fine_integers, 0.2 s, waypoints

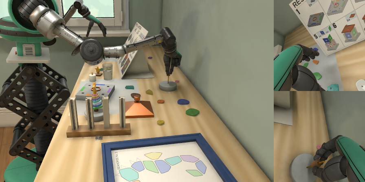R 621 -323 890, -1 -1 -100, 70 72 -1, 10, tips 15 34 124, 23 60 125, 6 57 125, -10 43 56, -22 42 51. L 377 268 990, -5 0 -100, -100 0 5, 96, tips 15 12 123, 21 -106 124, 4 -106 125, -13 -107 122, -28 -104 102. Base. Camera 80 -1322 1268, 32 86 -40, 94 -35 0
62099,-32335,88988,-11798,-29060,136,955,1480,3396,12403,2304,5960,12485,598,5743,12518,-995,4292,5564,-2200,4211,5105,37740,26773,98979,21967,-21984,-554,9600,1503,1200,12308,2111,-10567,12423,401,-10621,12529,-1256,-10690,12154,-2816,-10437,10222,0,0,0

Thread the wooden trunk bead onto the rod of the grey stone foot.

62125,-32336,88463,-11801,-29060,135,0,1470,4248,12142,2236,5612,12375,568,5375,12407,-1003,4309,5526,-2134,4129,5069,37741,26775,98980,21970,-21986,-555,9600,1503,1199,12308,2112,-10567,12423,401,-10621,12529,-1256,-10690,12154,-2817,-10437,10222,7,2,1
